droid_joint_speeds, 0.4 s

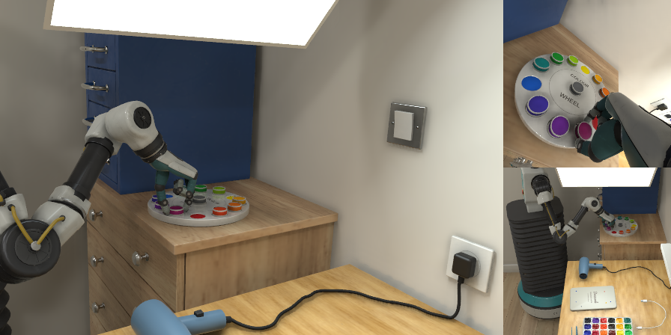R joints 10 28 131 12 -100 33, 433 -339 34, 0 0 -100, 93 -36 0, 17, tips 15 25 125, 15 68 125, 6 45 63, -10 42 56, -22 42 51. Torso joints 284. Base. Camera -275 -1099 377, 77 60 -23, 63 -78 5

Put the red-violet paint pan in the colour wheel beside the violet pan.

[0.02, 0.01, 0.01, 0.02, -0.02, 0.01, 0.76, 0.000, -0.011, 0.000, -0.001, 0.012, 0.000, 0.000, -0.001, 0.005, 0.000, 0.000, 0.004, 0.000, 0.000, 0.000, 0.000, 0.000, 0.000, 0.000]
